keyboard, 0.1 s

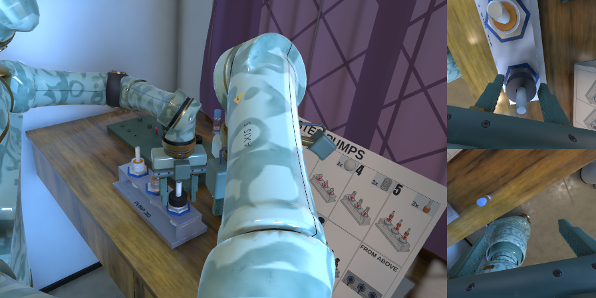R 47 331 359, 0 100 0, 39 0 -92, 110. L -59 522 677, 1 100 -1, 96 -1 28, 54. Base. Camera 614, 4 50 87, 100 -8 0

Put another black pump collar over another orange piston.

L> r14
